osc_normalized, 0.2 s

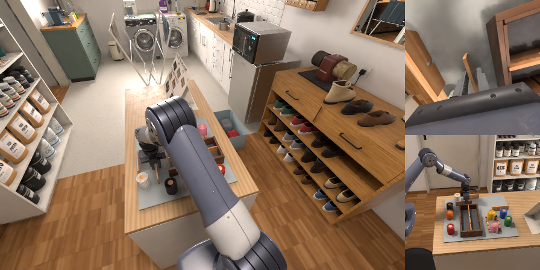R 564 203 38, 0 0 -100, 0 -100 0, 22. Base. Camera 20 131 749, 68 -21 -70, -29 -96 0

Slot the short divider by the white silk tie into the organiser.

[0.000, 0.002, 0.001, 0.002, 0.013, -0.012, 1.00, 0.000, 0.000, 0.000]
